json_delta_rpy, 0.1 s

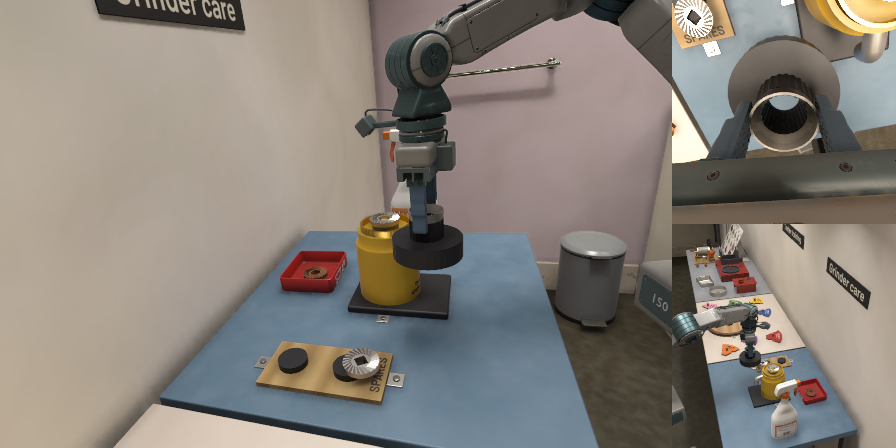R 542 -74 1098, -1 0 -100, -39 -92 0, 53. Base. Camera 633 489 1320, 8 -93 -36, -99 -4 -12

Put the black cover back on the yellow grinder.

{"arm": {"position": {"x": 7.8, "y": -18.6, "z": 15.6}, "rotation": {"roll": 0.1, "pitch": 0.0, "yaw": -1.6}, "grip": 0.40}}
